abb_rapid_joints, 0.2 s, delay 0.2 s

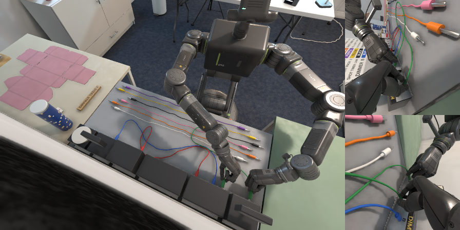R joints 107 6 -101 63 76 -31 -29, 720 95 37, 66 -7 -75, 11 99 0, 0, tips 17 38 124, 17 56 126, 7 43 72, -10 41 64, -21 39 58. L joints 105 41 -97 65 132 -43 -107, 729 210 35, 66 -8 -75, 11 99 0, 0, tips 17 -37 125, 18 -52 126, 6 -44 72, -10 -40 64, -22 -39 57. Torso joints 135. Base. Camera 871 -76 789, -46 -18 -87, -31 95 -3
T_ROB_R: MoveAbsJ [106.8,5.6,-100.6,62.6,75.5,-31.5,-28.6], vmax, fine, tool0;
T_ROB_R: g_MoveTo 0.0;
T_ROB_R: Set_thumb [16.6,38.4,124.4];
T_ROB_R: Set_index [16.9,55.8,125.8];
T_ROB_R: Set_middle [6.5,43.3,71.8];
T_ROB_R: Set_ring [-10.1,40.6,63.8];
T_ROB_R: Set_little [-21.0,39.4,57.8];
T_ROB_L: MoveAbsJ [104.8,41.4,-97.1,64.6,132.3,-42.7,-107.2], vmax, fine, tool0;
T_ROB_L: g_MoveTo 0.0;
T_ROB_L: Set_thumb [16.7,-36.8,125.1];
T_ROB_L: Set_index [18.3,-51.8,125.9];
T_ROB_L: Set_middle [6.1,-43.6,72.3];
T_ROB_L: Set_ring [-10.3,-40.2,63.9];
T_ROB_L: Set_little [-21.5,-39.3,57.5];
Set_torso [135.2];
Set_base [0.0,0.0,0.0];

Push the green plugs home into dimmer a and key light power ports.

T_ROB_R: MoveAbsJ [105.0,3.5,-98.5,55.3,81.2,-31.4,-38.0], vmax, fine, tool0;
T_ROB_R: Set_thumb [16.6,56.9,119.0];
T_ROB_R: Set_index [19.2,37.8,119.8];
T_ROB_R: Set_middle [6.5,43.4,67.0];
T_ROB_R: Set_ring [-10.0,40.5,59.1];
T_ROB_R: Set_little [-21.0,39.4,55.0];
T_ROB_L: MoveAbsJ [103.3,36.9,-94.9,56.0,133.3,-45.7,-110.5], vmax, fine, tool0;
T_ROB_L: Set_thumb [16.7,-56.1,119.1];
T_ROB_L: Set_index [19.6,-35.6,119.9];
T_ROB_L: Set_middle [6.1,-43.6,68.5];
T_ROB_L: Set_ring [-10.3,-40.7,59.5];
T_ROB_L: Set_little [-20.8,-40.3,53.9];
Set_base [-0.1,0.0,0.0];
